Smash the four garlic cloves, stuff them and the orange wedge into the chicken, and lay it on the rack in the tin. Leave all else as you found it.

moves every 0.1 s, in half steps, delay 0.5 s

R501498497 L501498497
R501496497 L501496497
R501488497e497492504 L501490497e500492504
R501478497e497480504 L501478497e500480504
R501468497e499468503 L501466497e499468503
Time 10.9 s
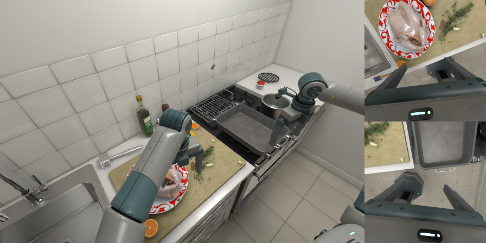C542 R605645373500600500593500538128e680604341 L491642329500600500592500538128e461600254

R501458497e499458503 L501458497e499458503
R502448499e497452502 L501448497e500452504
R502438499e494448501 L501438497e503448505
R501438497e494448501 L502438499e503448505
R501440497e494448501 L502442499e503448505
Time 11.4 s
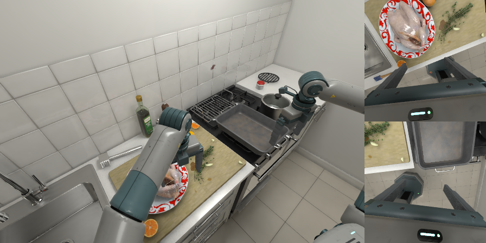C542 R605643373500600500593500538128e680601341 L491640329500600500592500538128e461597254

R499446498e497450502 L501446497e500450504
R499448498e497450502 L499448498e500450504
R499452498e497452504 L499450498e499452503
R501450497e497452504 L501450497e499452503
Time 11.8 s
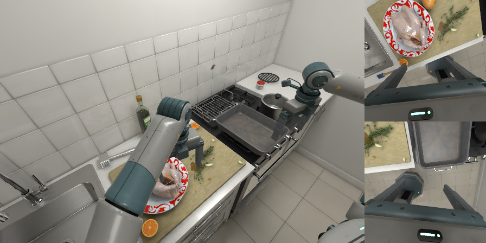C542 R606633373500600500593500538128e680591341 L491630329500600500592500538128e461588254

R501452497e499452503 L501452497e499452503
R501448497e498450501 L501448497e499452503
R501450497e499452503 L501450497e499452503
R501448497e497452504 L501448497e500452504
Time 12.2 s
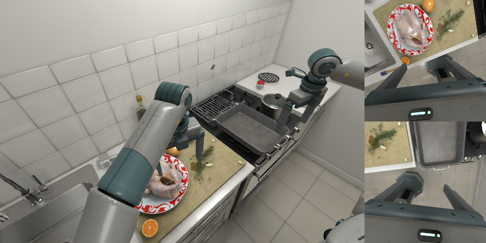C542 R605623373500600500593500538128e679582341 L491620329500600500592500538128e462579254

R501450497e497452504 L501450497e500452504
R501450497e497452502 L501450497e500452504
R501452497e498452501 L501452497e500452504
R501452497e497452504 L501452497e500452504
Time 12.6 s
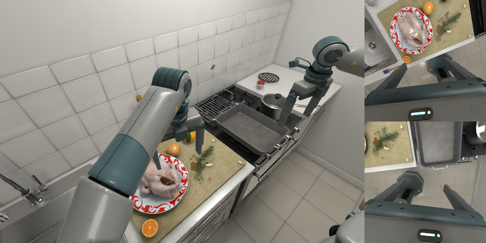C542 R605615373500600500593500538128e679573341 L491611329500600500592500538128e462570254

R501450497e497452504 L501450497e500452504
R501448497e497452504 L501448497e500452504
R501450497e497452504 L501450497e500452504
R501450497e497450502 L501450497e500452504
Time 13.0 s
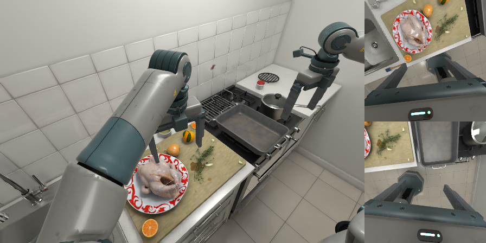C542 R605606373500600500593500538128e679564341 L491603329500600500592500538128e462561254

R501450497e497452502 L501450497e500452504
R501450497e497452502 L501450497e500452504
R501454497e497454504 L501454497e499452503
R501460497e500454504 L501460497e497454502
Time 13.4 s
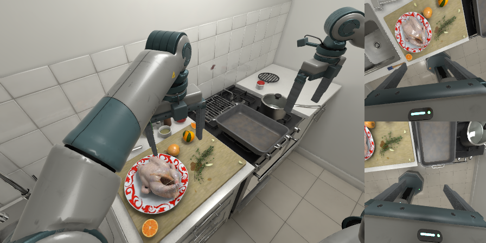C542 R605597373500600500593500538128e679556341 L491594329500600500592500538128e461552254

R501470497e502462503 L501470497e495462503
R501480497e500476504 L501480497e497476504
hold
hold
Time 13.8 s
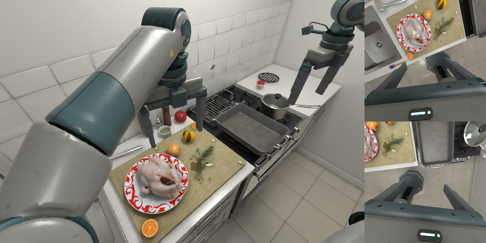C542 R605588373500600500593500538128e679547341 L491585329500600500592500538128e462544254

hold
B503498501
B511492506
B523484514
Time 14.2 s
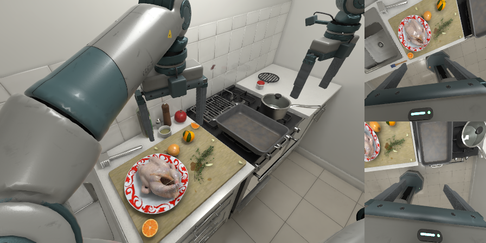C542 R605584373500600500593500538128e680542341 L491580329500600500592500538128e461538254

B535476520
B542471524
B545469526
B543471525
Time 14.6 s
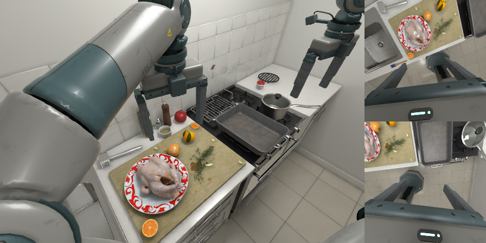C542 R605583373500600500592500538128e680542344 L491580329500600500592500538128e461538256

B537475521
B526482515
B513491508
L499496487
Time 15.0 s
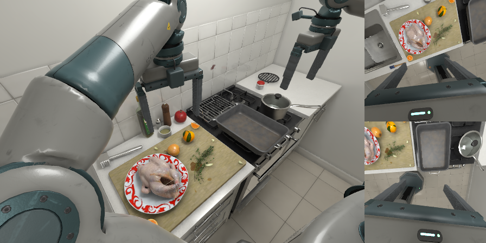C542 R600584394500600500590500544128e676542371 L489580343500600500590500544128e465539267

hold
hold
hold
hold
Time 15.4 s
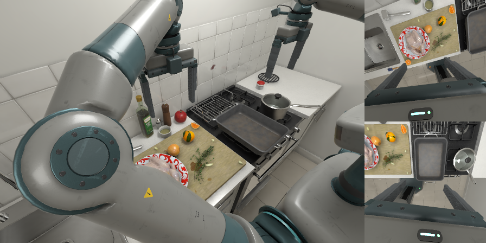C542 R596584412500600499587500549128e674541389 L488580355500600499587500549128e467538274

hold
hold
hold
hold
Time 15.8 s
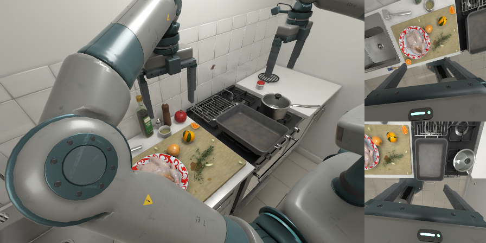C542 R595583409500600500587500549128e673542388 L487580352500600500587500549128e467538275

R501498497
hold
R500500500500500500494
R497508495500506500500 L495502498500494500500
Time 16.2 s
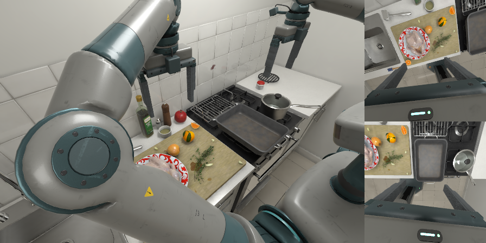C542 R595583411500600500587500549128e673542389 L487580354500600500587500549128e467538275

R492524490500514500492 L486506499500486500495
R485544485500524500500e498510513 L472514499500478500500
R480560484500530500490e497518523 L463520503500470500496
R476570481500536500500e495518524 L454524507500464500500
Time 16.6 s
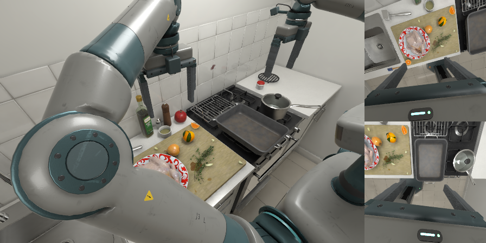C542 R595583411500600500587500549127e673542389 L487580354500600500587500549128e467538275

R473578481500540500489e491522530 L449526508500460500497e475522505
R471584477500544500500e489522529 L447526507501458502500e470526508
R471584477501546502489e484520529 L446528505501456502496e473524506
R471584477501546502500e481516524 L446528505501456502500e484516504
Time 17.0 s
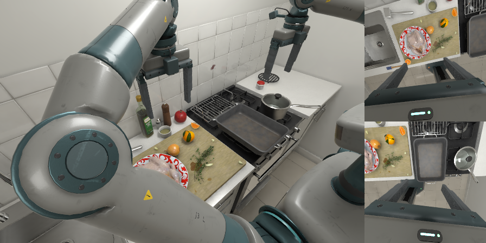C542 R594589410500600500592500540104e673543390 L484582354500600500582500557119e466539275

R473584476499544503490e477514524 L447528507500456500496e482518505
R471586477498544501500e472512524 L447526507500456500500e482520508
R471586477498544501489 L448526509500458500496e478524510
R470586480500546500500 L445530508501458502500e478524510
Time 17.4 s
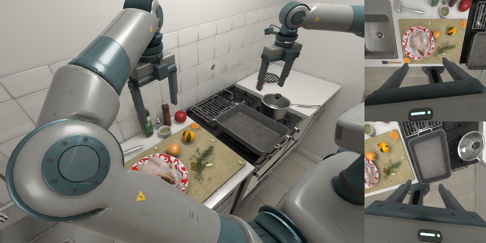C542 R588603407501600500599499516082e671546395 L475587356500600500565500576112e462543275

R471584477501546502489 L441536510501456502496
R471584477501544502500e455510523 L433542512501456502500
R472586479501544502488e454522532 L425554517501456502500e467542523
R472584479498544501500 L417566523499460503500e464548529
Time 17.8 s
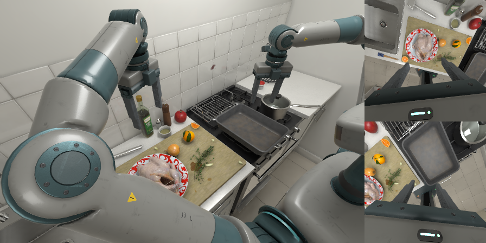C542 R583619403500600500599500487061e667548399 L465592357500600500542500591104e458547276

R470584478498546501500 L413576528499464503497
R462578473501546502500 L414580530499470503500
R457570469501546502500 L415582529500474504500e466558537
R449560462501544502500 L415584529500478504500
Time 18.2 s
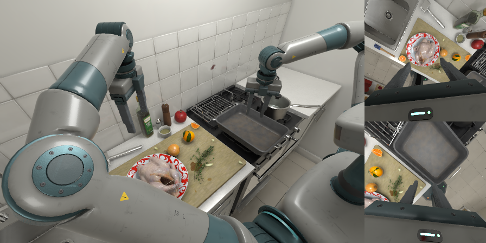C542 R577635399500600500592500460038e659549402 L453599360500600500515500599100e454551277

R443552459501544502497 L416586531500480504497
R436548455500544500497e392488482 L416586533500482504500e475562546
R434544455499546503500e391490476 L416586533501482506500e475566550
R434544455499546503500e390494472 L417586532501482506500
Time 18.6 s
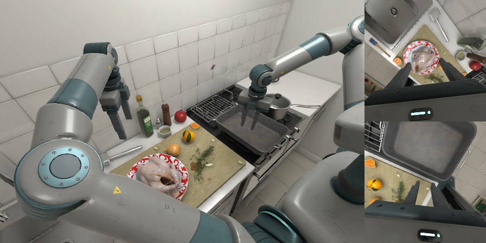C542 R571650395501600500576500435038e646549404 L437613365499600499493501600097e448560283

R433544453499544503500e391498469 L417586532500480504497
R434544455501544502500 L419584531500482504500
R435542456501544502500 L418584534500482504500
R440538458501542502500 L418584534501482506500
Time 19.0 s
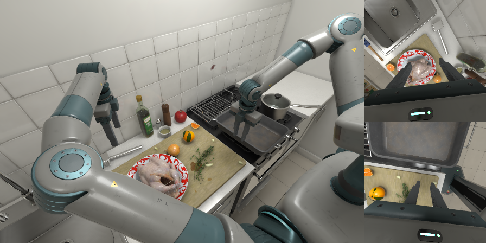C542 R560660388501600500555500417035e627546401 L422629371498600498480502598094e443572291

R446536461499536503500 L420582533501482506500
R455530468499530503500 L428574531500484504500
R465524474498524501500 L438566528500486504497
R477514483500518500500 L451550523500488504500
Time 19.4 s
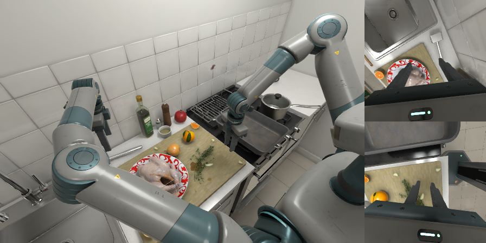C542 R547669380501600500530500405035e607545394 L406645377496600497469502595091e441582302

L466534517
L477522513500496504500
R503498498 L488514507502496503500e548564583
L499508503e537546557
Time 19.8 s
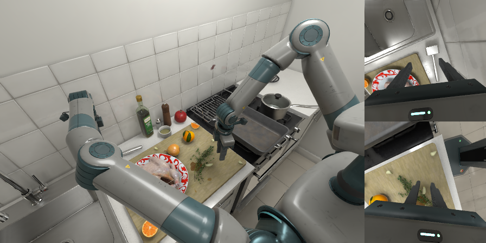C542 R537675374500600500508500400035e594547388 L391660383495600496458502591091e444595317

hold
hold
hold
hold
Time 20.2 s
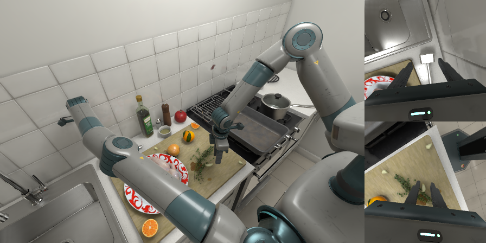C542 R534676372501600500502500400035e591547387 L384667386494600496454501589088e451607331

L509498495
hold
hold
hold
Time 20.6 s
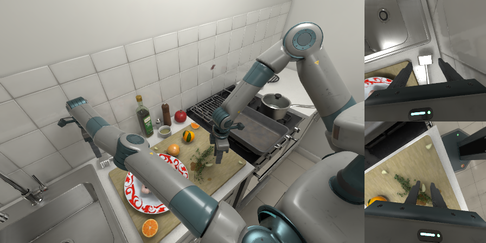C542 R535677372501600500502500400035e591547387 L383668387494600496453500588088e453609335

hold
R503498498
R506498499
hold
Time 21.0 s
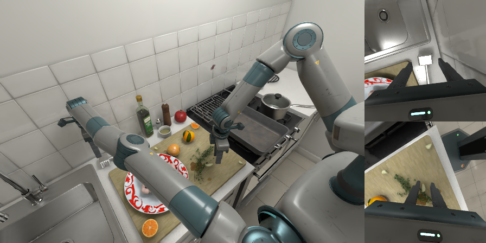C542 R535677372501600500502500400035e592547387 L383668387493600496453500588088e453609335

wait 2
R499522498499500503496
R499546498
R499562498500500500496
R497558499500498500500
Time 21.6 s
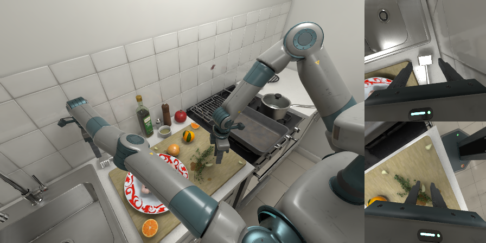C542 R535676372500600500502500400035e592547387 L383668387493600496453500588088e453609335

R490546499e468544520
R484532500e477540524
R474518498e480534518 Le502504503
R471508498
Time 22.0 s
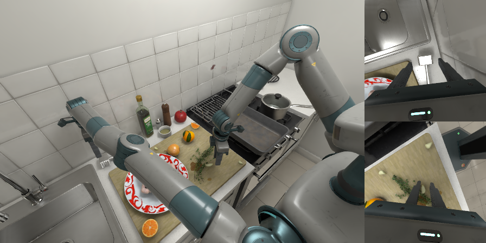C542 R535683372500600500502500400027e588550387 L383668387493600496453500588088e453609335

R478502498501500502497
R490500499
hold
hold
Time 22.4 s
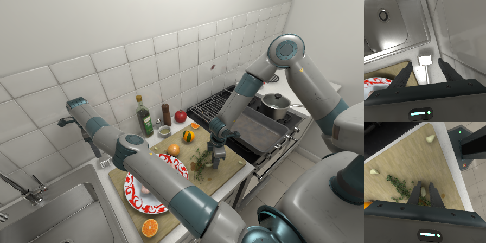C542 R531690372500600500503500400027e583556390 L383668387493600496453500588088e453608334

hold
hold
hold
R503500498e501512513
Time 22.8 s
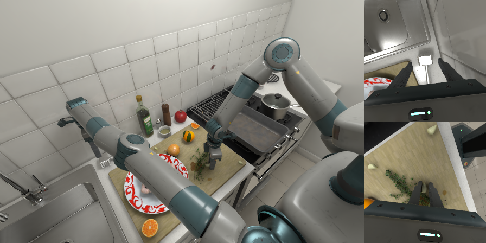C542 R528691372499600500503500400024e581558389 L383668387493600496453500588088e453609335

R502502499e502518520 Le500502500
hold
R503500501
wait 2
R503500501500500500496
hold
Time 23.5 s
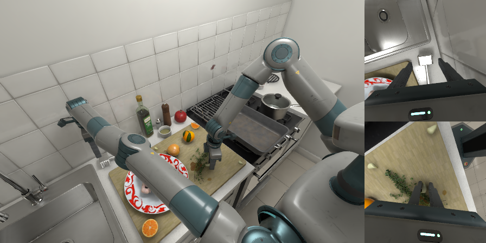C542 R528691372499600500503500400024e581559391 L383668387493600496453500588088e453609335

R503500498500500500496
hold
R503500498500500500496
hold
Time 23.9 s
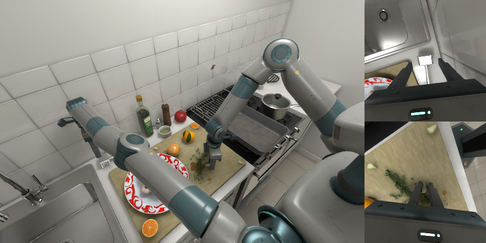C542 R528691372499600500503500400024e581559391 L383668387493600496453500588088e453609335

R502500499500500500496
hold
hold
R506474503 L510500492e478484469
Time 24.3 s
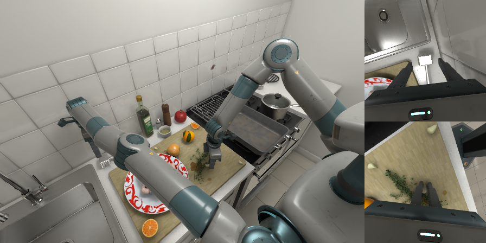C542 R528691372500600500503500400016e581559391 L383668387493600496453500588088e453609335

R513450511 L515502490e462466443
R536450532 L516500487e466472448
R563468556 L517496489500500500500
R582488578e598516578
R586498585e614546602 L509498500
R578506578e612566603
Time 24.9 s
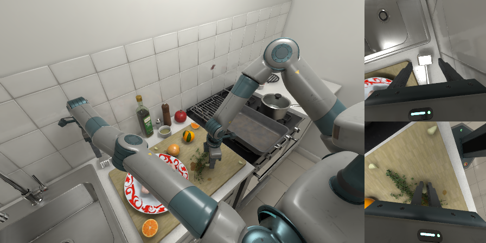C542 R529687373500600500503500400016e584557392 L383669387493600496453500588088e450606330

R563514564e594572587
R541530537e556574567
R522542515502500499510e524572551
R508536502
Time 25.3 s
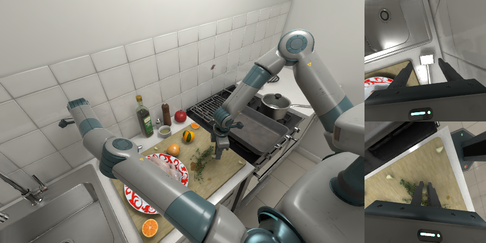C542 R541683385499600500503500400016e601558403 L384668386493600496453500588088e447604326

hold
hold
hold
hold
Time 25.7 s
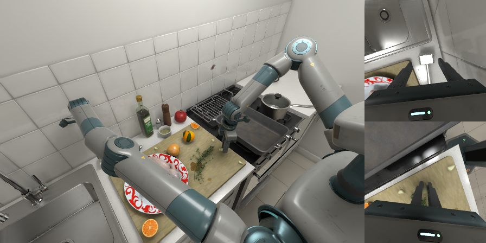C542 R550688393500600500503500400027e614570416 L384668386493600496453500588088e447604326

R503494501
R503472501
R502446499
R502418499
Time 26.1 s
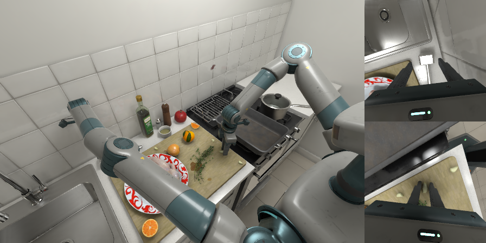C542 R549691393500600500503500400026e614573418 L384669386493600496453500588088e447604326

R503400501
R503390510500492500500
R502394520502480499503e541464487
R502422533503468498500
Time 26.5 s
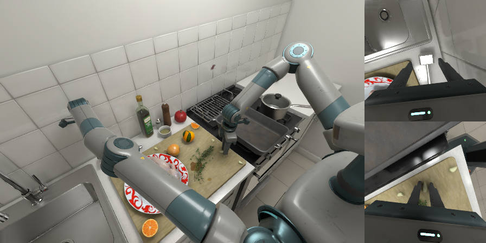C542 R549687394500600500503500400026e616571417 L384669386493600496453501588088e448604326

R503454542505462497500
R504478548505458497500
R503488551505456497504
R503490551505456497500
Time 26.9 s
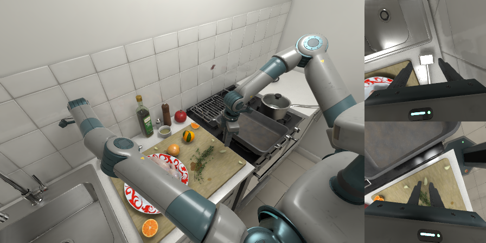C542 R549668395500600501507501400029e624563414 L384668386493600496453500588088e448604326

R502490549507458496500
R502490549508458498500
R502490549508456498504e505514509
R502490549506456499500e509514509
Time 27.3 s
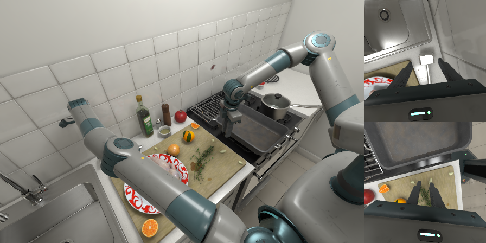C542 R549662404501600504532503405033e628564415 L384669386493600496453500588088e448604326

R502490549505456497500
R502490549505456497500
R500490550507456496504
R500492550508456498500
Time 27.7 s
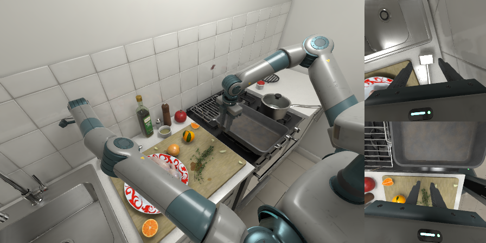C542 R549660413501600508557506418037e630567417 L384669386493600496453500588088e447604326

R500490550508458498500
R502490549506458499500
R502490549506456499503
R502490549505456497500e507514508
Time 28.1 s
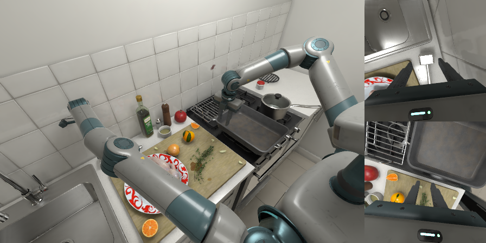C542 R549659422500599511577507437041e632569419 L384669386493600496453500588088e447604326

R500490550507456496500
R499490548508456498500
R499490548508456498504
R499490548506458499500
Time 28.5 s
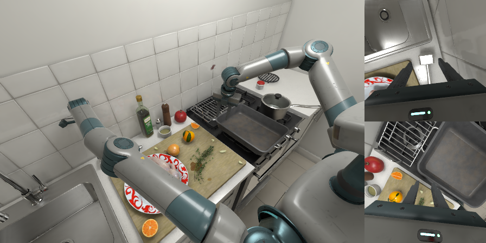C542 R549657431498599515592508461044e634573421 L384669386493600496453500588088e447604326

R501490547505458497500
R499490548506456499500
R499490548508456498504
R499490548508456498500
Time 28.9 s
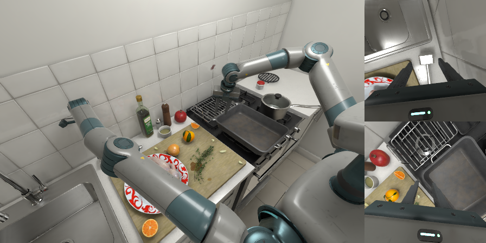C542 R549656440495598518599507488048e636575422 L384669386493600496453500588088e447604326

R501490547508456498504
R499490548505456497500e499518507
R500492553505458497500e497516506
R499500564506458499500
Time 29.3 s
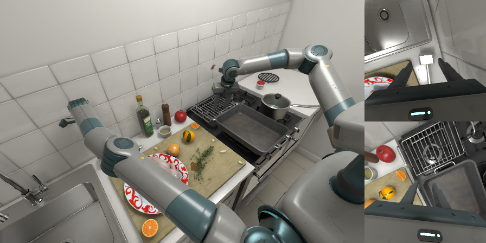C542 R548654449492598519599505515052e638578423 L384669386493600496453500588088e447604326

R500512578506460499500
R500530594506468499500
R499546601504480500500
R502552598
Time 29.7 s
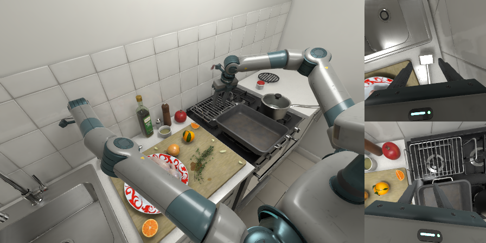C542 R548653458488597520591503542056e639581425 L384668386493600496453500588088e447604326

R502550586503496501500
R501540568
R500532553
R500518532
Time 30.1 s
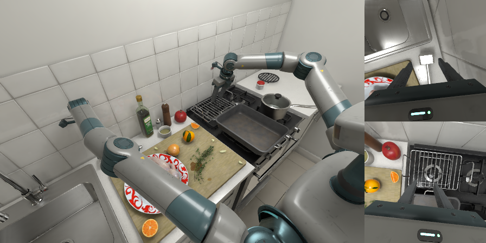C542 R548657474485597519580501560056e637588427 L384668386493600496453500588088e447604326

hold
hold
hold
hold
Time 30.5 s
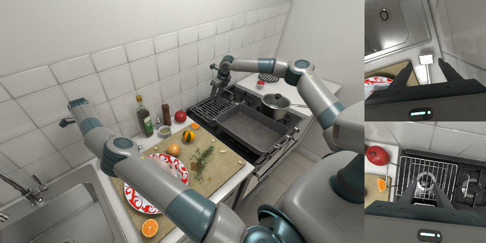C542 R548666488484597519579500561056e631596429 L384669386493600496453500588088e447603326

hold
hold
hold
hold
